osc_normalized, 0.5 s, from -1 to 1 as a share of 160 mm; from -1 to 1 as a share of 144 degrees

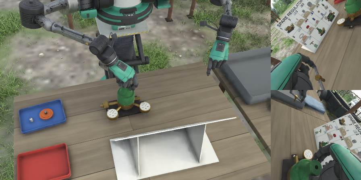R 527 -125 161, 1 -1 -100, 59 81 0, 32, tips 13 23 124, 24 70 125, 6 69 125, -10 43 56, -22 42 51. L 505 288 141, -1 0 -100, -82 58 1, 42, tips 16 -8 124, 15 -86 125, 6 -45 63, -10 -43 56, -22 -42 51. Base. Camera 1217 -323 982, -61 21 -76, 29 96 4

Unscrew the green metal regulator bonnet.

[0.008, -0.003, -0.004, -0.001, 0.001, 0.395, 0.64, 0.000, 0.000, 0.000, 0.000, 0.000, 0.000, 0.000, 0.000, 0.000, 0.000, 0.000, 0.000, 0.000, 0.000, 0.000, 0.000, 0.000, 0.000, 0.000, 0.000, 0.000, 0.43, -0.011, 0.000, 0.005, 0.000, 0.000, 0.000, 0.000, 0.000, 0.000, 0.000, 0.000, 0.000, 0.000, 0.000, 0.000, 0.000, 0.000, 0.000]
